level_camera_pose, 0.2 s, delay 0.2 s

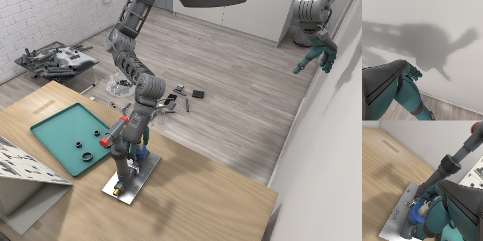R -113 686 529, -1 100 1, -49 0 -87, 57, tips 16 9 125, 24 82 126, 6 81 125, -10 42 58. L 449 450 695, -6 100 1, -97 -6 -23, 96, tips 15 12 123, 21 -106 124, 4 -106 125, -13 -107 122. Base. Camera 766, 3 71 70, 100 -5 0
R472671382499600501451500413057t500500500i500500500m500500500r500500500 L612612424494600501403494477096t500500500i500500500m500500500r500500500 B500500500

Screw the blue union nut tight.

R472671382499600501532501405059t499500500i499502500m500503500r500499508
